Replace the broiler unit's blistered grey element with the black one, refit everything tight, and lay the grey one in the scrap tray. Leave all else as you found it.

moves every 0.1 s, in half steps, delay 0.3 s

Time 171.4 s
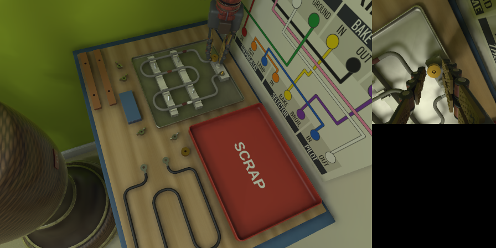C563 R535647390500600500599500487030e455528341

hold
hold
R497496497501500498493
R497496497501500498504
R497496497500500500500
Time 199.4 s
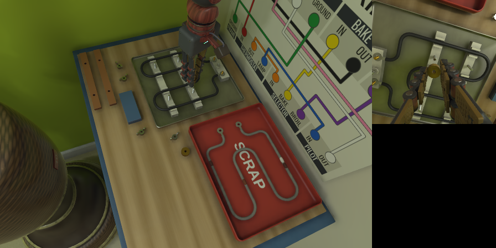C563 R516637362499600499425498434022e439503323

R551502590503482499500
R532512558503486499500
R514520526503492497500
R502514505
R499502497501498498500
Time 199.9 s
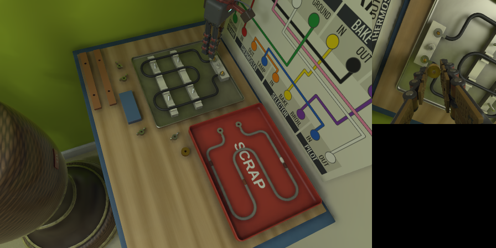C563 R531638390499600499438498421022e450520339

hold
hold
hold
hold
hold
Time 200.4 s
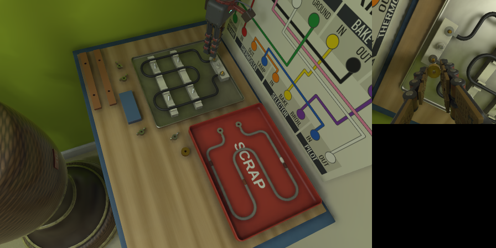C563 R532641392500600500441500419022e452524341

hold
R499494496
hold
hold
R497496497
hold
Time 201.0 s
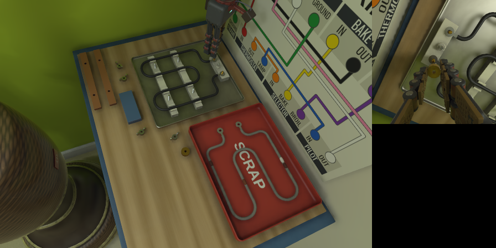C563 R533641392500600499441500419022e452524341

hold
R508500490
R514504486
R511508487502500501500
R504510495
R498510499
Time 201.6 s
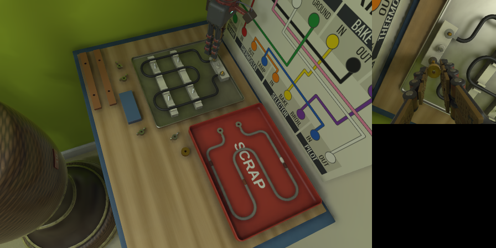C563 R534642391500600499441499419022e453525341

R496508499
R497508497
R497510497
hold
hold
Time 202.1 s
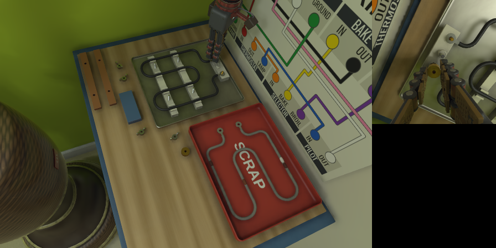C563 R535645390500600500441500419022e454527341

R497496497
hold
R497496497500508500500
R497496497500548500500
R497496497500590500500
R497496497500608500500
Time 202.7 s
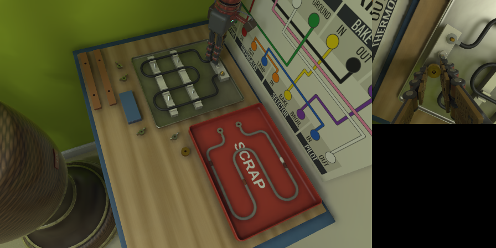C563 R535647390500600500441500419022e454528341

R497496497500612500500
R497496497500612500500
R498496495502612501500
R498496495502614501500
R498496495500614500500
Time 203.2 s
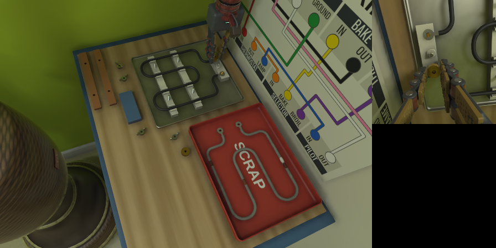C563 R535647390500600500402500482022e454528341

R497496497500612500500
R497496497500612500500
R497496497500614500500
R497496497502614501500
R497496497502612501500
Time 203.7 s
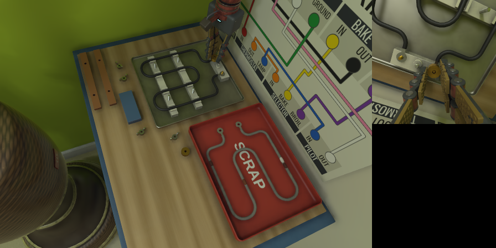C563 R535647390500600500436500577022e454528341

R497496497500612500500
R497496497500614500500
R497496497503614499500
R497496497503612499500
R497496497500612500500
